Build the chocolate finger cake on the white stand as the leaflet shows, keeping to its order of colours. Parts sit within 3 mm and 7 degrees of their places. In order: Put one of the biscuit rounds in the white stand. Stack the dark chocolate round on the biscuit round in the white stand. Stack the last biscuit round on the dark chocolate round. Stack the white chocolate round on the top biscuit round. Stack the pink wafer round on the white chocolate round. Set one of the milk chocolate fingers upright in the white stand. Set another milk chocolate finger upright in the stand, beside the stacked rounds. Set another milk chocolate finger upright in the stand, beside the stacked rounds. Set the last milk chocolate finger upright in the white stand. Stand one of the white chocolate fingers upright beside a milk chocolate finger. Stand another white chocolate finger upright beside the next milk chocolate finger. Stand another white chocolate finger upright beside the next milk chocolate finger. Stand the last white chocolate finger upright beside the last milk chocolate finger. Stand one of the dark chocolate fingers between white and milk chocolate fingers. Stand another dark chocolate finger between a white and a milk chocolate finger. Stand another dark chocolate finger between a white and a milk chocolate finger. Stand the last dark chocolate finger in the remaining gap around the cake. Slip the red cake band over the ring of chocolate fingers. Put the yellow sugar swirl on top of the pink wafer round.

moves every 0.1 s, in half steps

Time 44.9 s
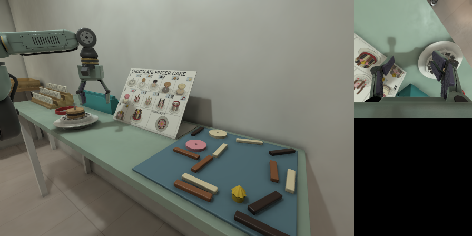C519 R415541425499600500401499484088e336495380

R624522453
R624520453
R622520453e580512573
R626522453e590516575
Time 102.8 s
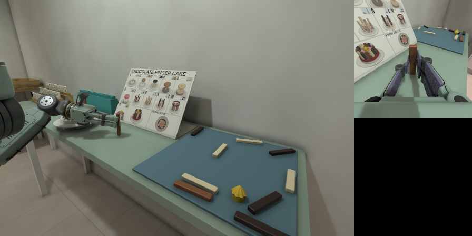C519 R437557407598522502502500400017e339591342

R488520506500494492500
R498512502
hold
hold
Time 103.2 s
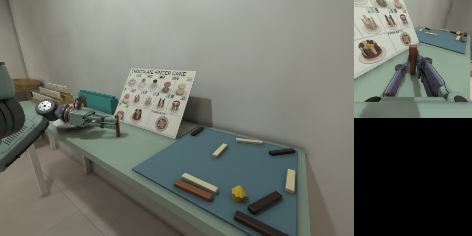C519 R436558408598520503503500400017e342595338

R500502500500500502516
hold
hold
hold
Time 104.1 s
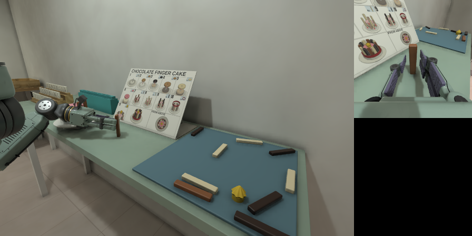C519 R436558408598522503503500400034e341594339

R500494500498500526500
R502490500498500542500
R504488500496498556500
R506486500494492566500
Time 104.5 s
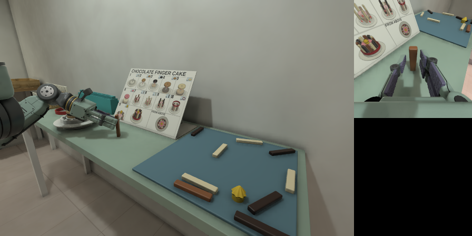C519 R436557408588548503504499400034e329575352

R508484498494478568500
R510484498490464566500
R510488496484448564500e525318612
R510488498478436562500e569344626
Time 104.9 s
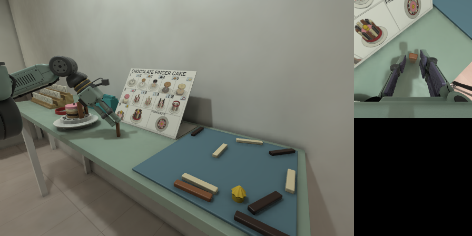C519 R438554407552584514527499404034e325535375

R510490502470426560500e599346619
R510490504464420554500e611346593
R508492502462414544500e600376565
R506494502468416528500e572418534
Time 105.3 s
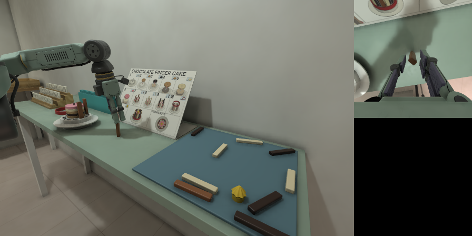C519 R440552408509599509574499433034e346506395

R502496504478416514500e540460518
R500498502490420506500
R500500500496428500500
R500500500500442500500
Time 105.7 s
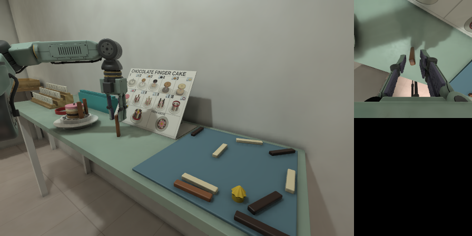C519 R441551408500600500599500485034e352498396

R500500500500462500500
R500500500500480500500e498498498
R500500500500492500500
R500500500
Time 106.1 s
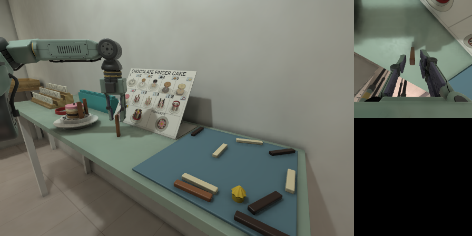C519 R441551408500600500600500504034e352496395

hold
hold
R498500500
R498498500500498500476
hold
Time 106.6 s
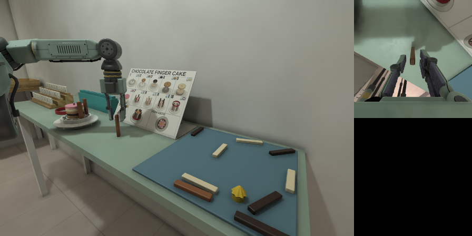C519 R440551408500600500600500504033e351496395

hold
hold
hold
hold
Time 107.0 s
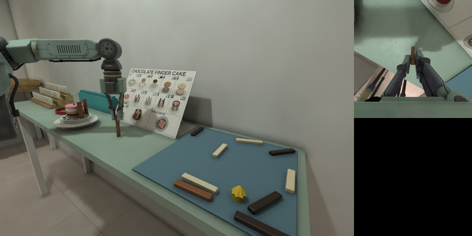C519 R440551408500600500600500504012e351496395

R498498500500500500497
R494488506500502500500
R486474514500504500500
R464446536500510498500
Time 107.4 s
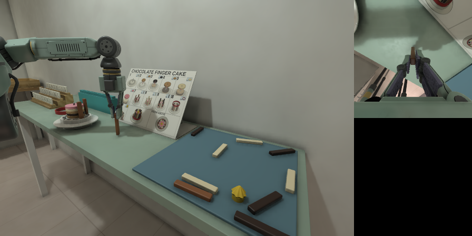C519 R439548409500600500600500503012e351495394

R442426556500516500500
R426432572500518500500
R419454581500522500500
R413478587500524500500
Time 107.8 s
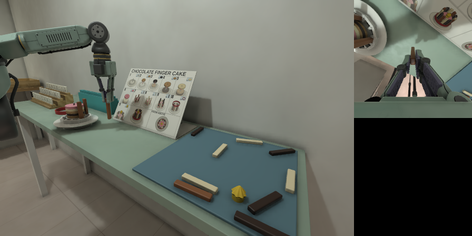C519 R425535424501600500600499490012e344496389

R413494585500522502500e476504478
R413502587502522502500e482496480
R413500587502522502500
R413502587502524502500
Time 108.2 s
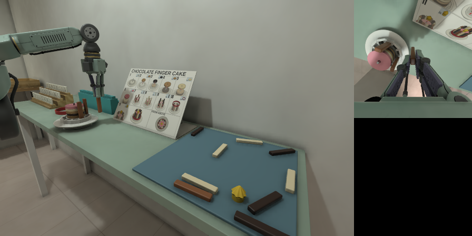C519 R407534442501600499597499474012e340498386

R411504585500524502500e498502498
R406504573502522500500e496488490
R396502559502522500500
R386502529502524502500
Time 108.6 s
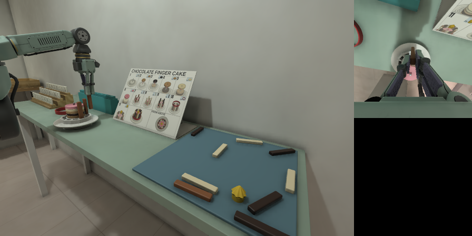C519 R388535457501600499591499459012e339498385

R386502499502522502500
R408500465502520502500
R440500442502518502500e456494434
R470502448500514502500e470482442
